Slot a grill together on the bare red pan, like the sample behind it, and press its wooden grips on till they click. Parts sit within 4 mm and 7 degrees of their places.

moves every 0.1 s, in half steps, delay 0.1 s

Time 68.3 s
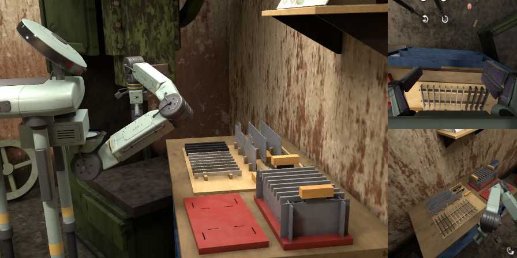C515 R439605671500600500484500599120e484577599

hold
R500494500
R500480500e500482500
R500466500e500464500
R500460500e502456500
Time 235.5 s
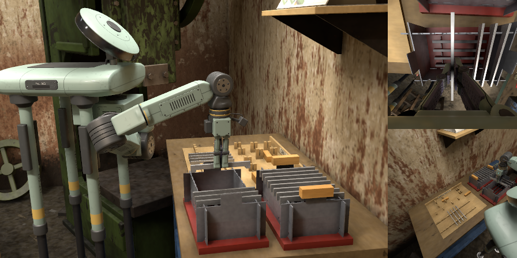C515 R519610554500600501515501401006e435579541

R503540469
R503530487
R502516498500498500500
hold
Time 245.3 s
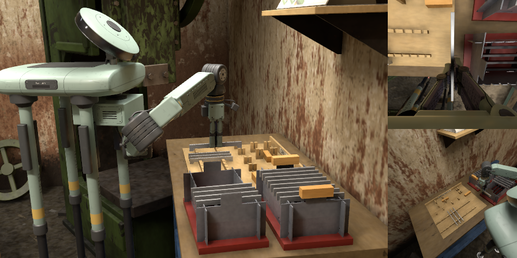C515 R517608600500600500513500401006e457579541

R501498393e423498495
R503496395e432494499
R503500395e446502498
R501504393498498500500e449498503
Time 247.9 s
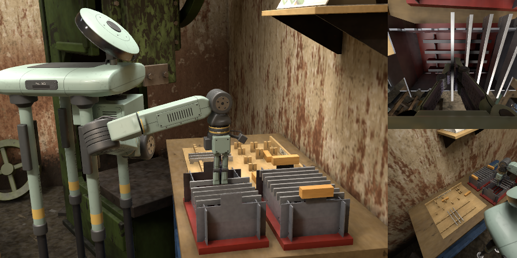C515 R518623553499600500515500401006e431582540

R500508500
R500508500
R500506500
hold
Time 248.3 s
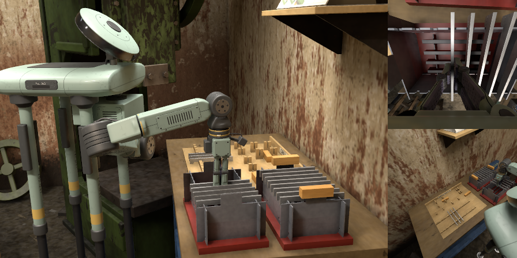C515 R518624553500600500515500401006e431583540

hold
R500504500500500500510
R500504500500500500509
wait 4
R500502500
hold
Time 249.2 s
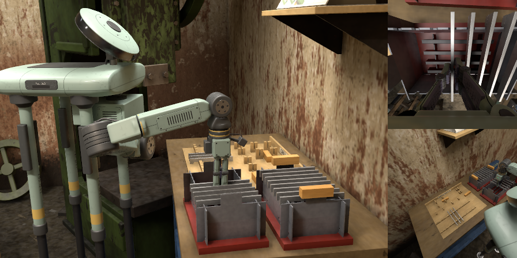C515 R518625553500600500515500401015e431584540

R500488500
R500472500
R500446508
R499420521
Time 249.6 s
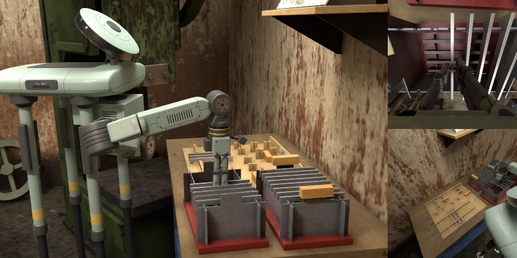C515 R518622553500600500515500401015e431582540

R499420543500500500506e521464512
R498442574e530484504
R500472598e531488501
R499500607500502500500e534496498
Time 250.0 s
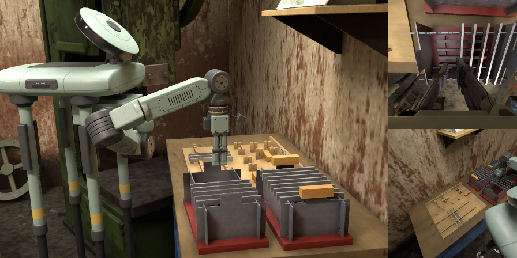C515 R518607562500600500515500401020e435576542

R498518609e537496500
R498528609e539494501
R497532607e548494504
R498534609e553488507
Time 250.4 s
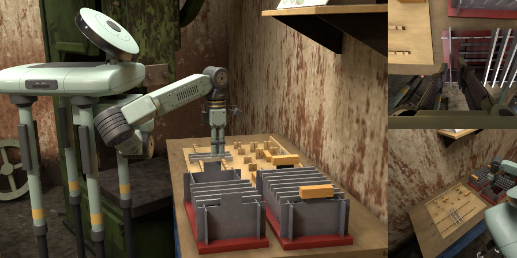C515 R517610588500600500514500401021e445574543

R497534607502502502500e556484512
R497534607e576498510
R499534607e596516507
R499534607e608518517
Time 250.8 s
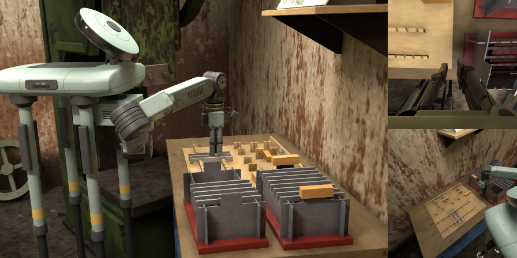C515 R517616608499600500513500401021e456572544

R499532605500502500500e612518526
R497532605e617520535
R497532607e611512547
R498534609e612512559
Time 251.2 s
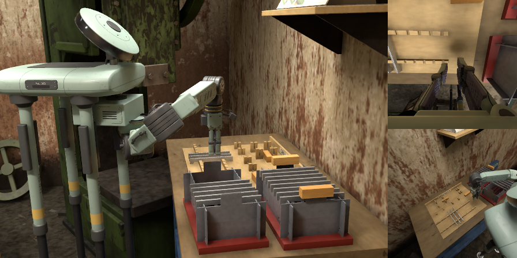C515 R517623631499600499512499401021e480575550

R499532607e609518568
R499532607502502498500e610530578
R499532607e595518585
R499532605e584516592
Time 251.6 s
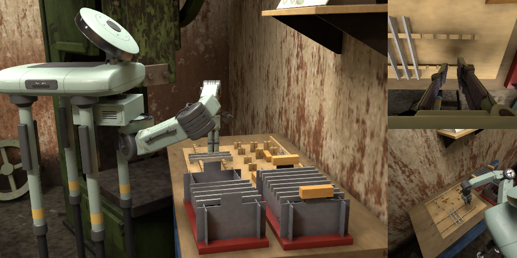C515 R516630654500600499512499401021e504579565

R498534601e576524594
R498536593e561520589
R500532572502502500500
R500524547
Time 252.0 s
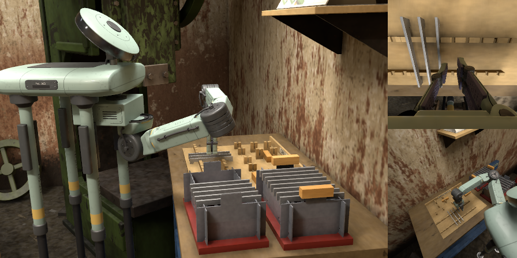C515 R516637675500600499511499401021e520582586

R501516522
hold
R502502500
hold
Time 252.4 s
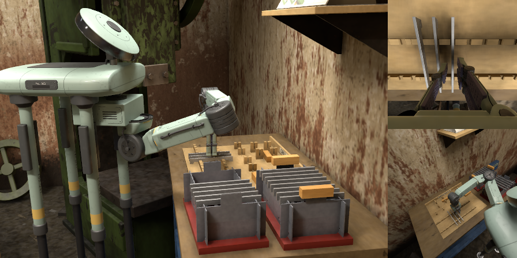C515 R516641682500600499510499401021e523582592

hold
R500514500
R500528500
R500534498
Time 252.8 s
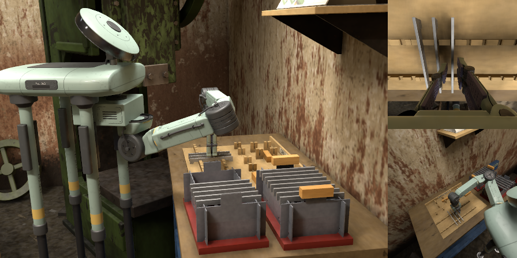C515 R516642682500600500510500401021e523583592

R500528498
R500516500
hold
hold
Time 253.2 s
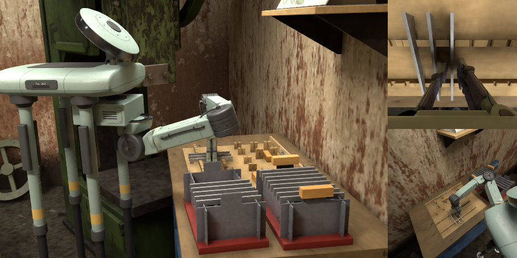C515 R516647681500600500511500401021e524585591

R500500500500500500479
hold
hold
hold
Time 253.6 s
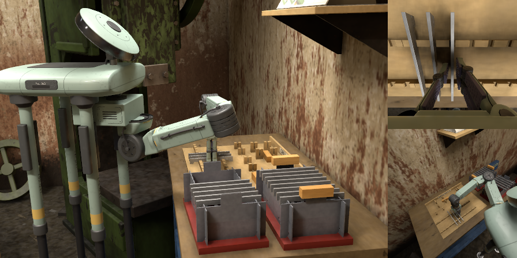C515 R516648681500600500511500401013e524585591

hold
hold
hold
hold
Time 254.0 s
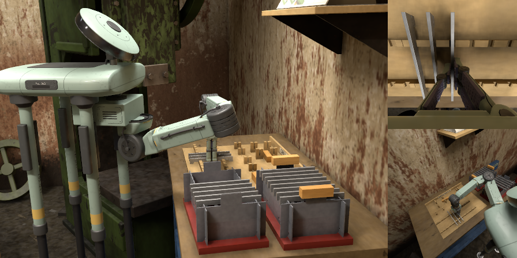C515 R516648681500600500511500401006e524585591

hold
hold
R500480500
R500456498
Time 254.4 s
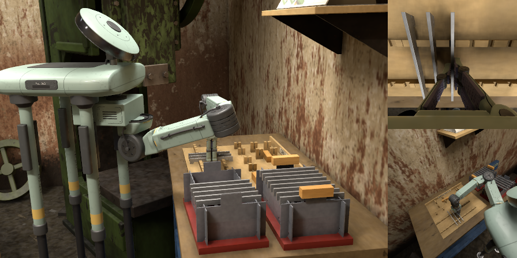C515 R516647681500600500511500401006e524585591

R501426494
R500404484e482470485
R502400463
R501410440
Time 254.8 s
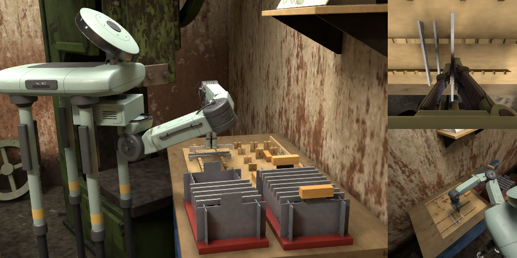C515 R516630679500600500511500401006e521580590

R500428418500498500500
R500446402
R500466391498498502500e450526413
R502478389e444532414
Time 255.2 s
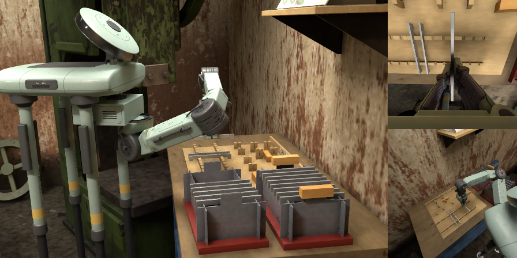C515 R516616658500600501512501401006e509579571

R501486387e421514411
R501488385e398496412
R501486385498498500500e390494420
R500486383e382494430
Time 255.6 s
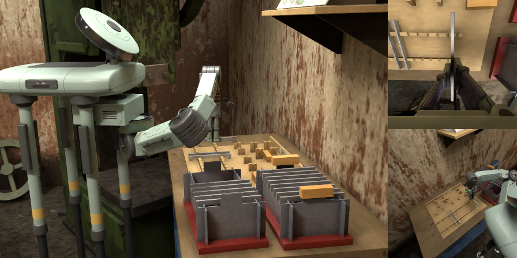C515 R516613637500600500512500401006e496581557

R501488387e383494444
R502488389e378484458
R502486389e382484469
R501486387498498498500e391488479
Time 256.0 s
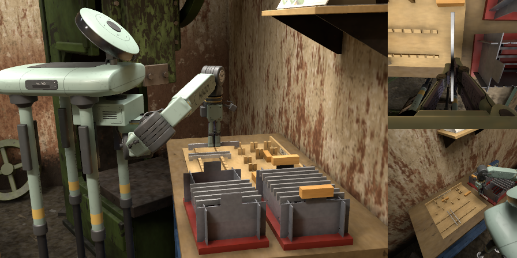C515 R516610610500600501513501401006e464579542

R501486387e399490488
R501486385e410494493
R502490389500498500500e426496498
R501494387e434498500
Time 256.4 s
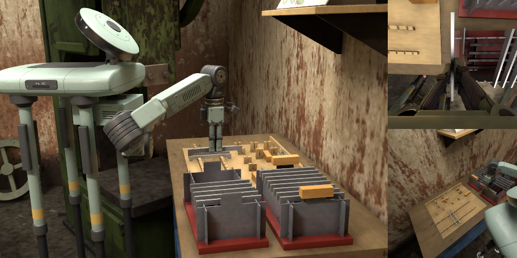C515 R516607586500600501515501401006e445579540

R501504393e449506499
R501518403e454500504
R503536421e464504502
R501548442
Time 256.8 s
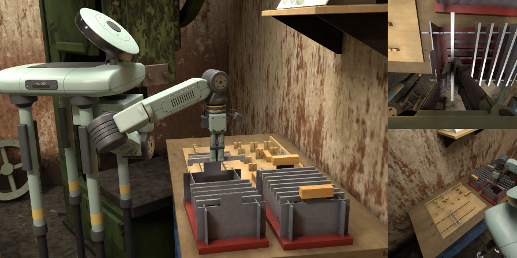C515 R516610567500600501515501401006e437579541

R501546469
R502534489
R502518500
hold
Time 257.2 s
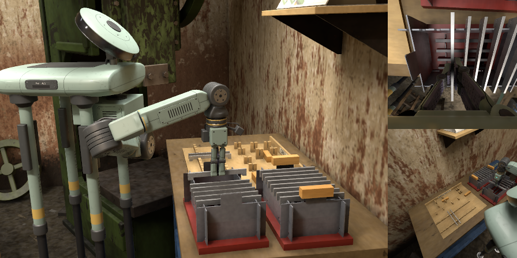C515 R517619561500600500515500401006e433584539

R500500500
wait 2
R500502500
R500506500
R500508500
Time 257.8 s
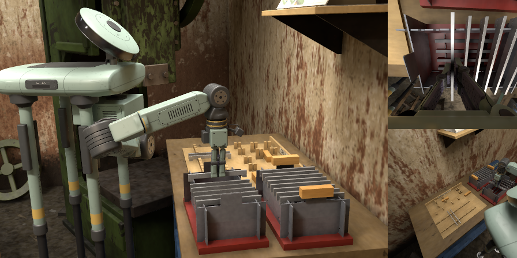C515 R517619561500600500515500401006e433584539

R500508500
R500508500
R500508500
R500508500
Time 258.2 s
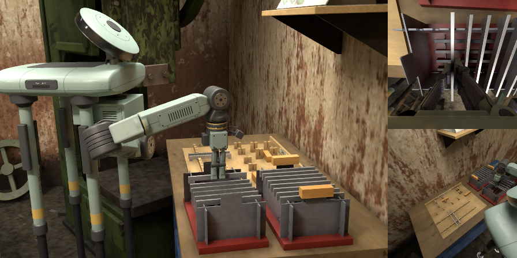C515 R517621561500600500515500401006e433585539

R500508500
R500508500
R500508500
R500508500
